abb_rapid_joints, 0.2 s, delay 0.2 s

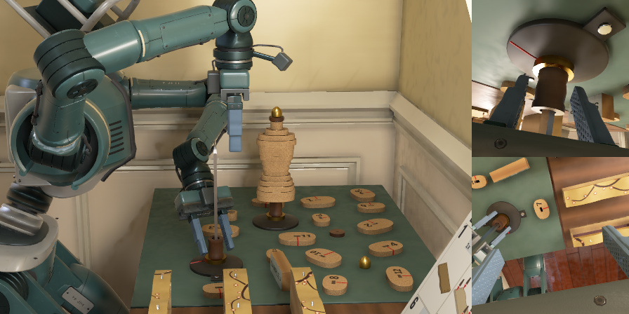R joints -17 126 42 104 -51 98 -144, 369 -308 317, 0 0 -100, 0 -100 0, 110. L joints 90 9 -106 117 -131 49 -122, 336 -146 44, 24 -59 -77, 92 38 0, 48. Torso joints 271. Base. Camera 324 -1604 644, 4 96 -27, 100 -4 0
T_ROB_R: MoveAbsJ [-17.1,126.4,42.0,104.4,-50.9,98.4,-143.8], vmax, fine, tool0;
T_ROB_R: g_MoveTo 110.0;
T_ROB_L: MoveAbsJ [89.6,9.0,-106.0,116.5,-131.5,48.9,-122.5], vmax, fine, tool0;
T_ROB_L: g_MoveTo 47.7;
Set_torso [271.5];
Set_base [0.0,0.0,0.0];

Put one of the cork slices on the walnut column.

T_ROB_L: MoveAbsJ [91.8,10.6,-104.7,119.2,-129.3,49.8,-122.5], vmax, fine, tool0;
Set_base [-0.1,0.0,0.0];
